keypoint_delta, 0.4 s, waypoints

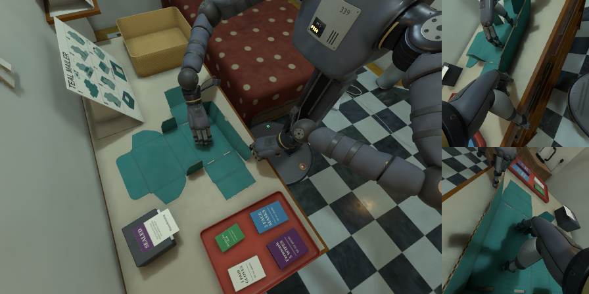R -51 697 449, -1 100 -2, 36 -1 -93, 87, tips 15 -4 124, 21 98 125, 4 98 125, -12 99 122, -28 98 106. L 187 695 352, 12 99 -2, 98 -12 -14, 72, tips 15 12 123, 15 -104 124, 6 -44 75, -10 -40 66, -22 -39 60. Camera 1513, 3 88 48, 100 -3 0

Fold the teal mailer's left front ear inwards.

R499505500503500497500500505t500501500i500500500m500500500r500500500l500502499 L500502499495501502508501500t500499500i500513503m500500500r500500501l500500501
